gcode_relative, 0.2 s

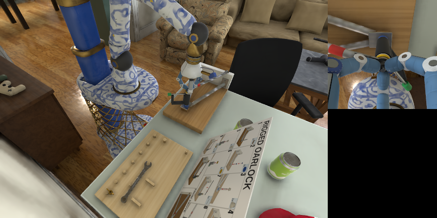R 433 2 916, 0 1 -100, -56 -83 -1, 9, tips 0 -12 132, 12 6 132, -9 7 133. Base. Camera 604 -555 1407, -32 60 -74, 87 49 2

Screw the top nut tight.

G91 G1 X0.2 Y-0.7 Z-0.7 A-0.3 B0.4 C-6.4 S0.0
